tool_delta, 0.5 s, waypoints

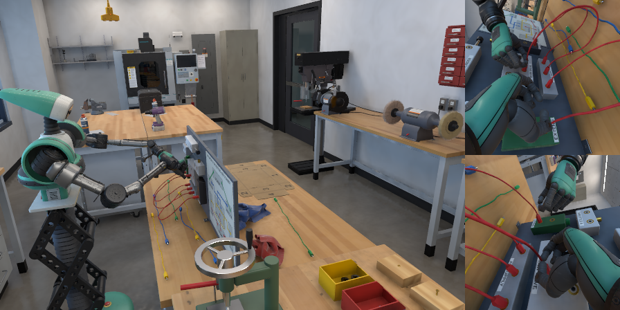R -290 688 1750, 51 80 31, -31 -17 94, 0, tips 17 37 105, 19 52 107, 7 43 68, -10 42 60, -22 40 54. L -373 709 1895, 59 80 9, -37 17 92, 7, tips 18 -32 107, 18 -63 108, 7 -43 74, -10 -40 66, -21 -40 59. Base. Camera 854, -1 31 95, 100 4 0

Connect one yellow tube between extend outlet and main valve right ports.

R509457453502500503508t501493501i498510500m500500507r500500505l500500503 L529463486490498489501t500500500i500500500m500500500r500500499l500500500 B500500500
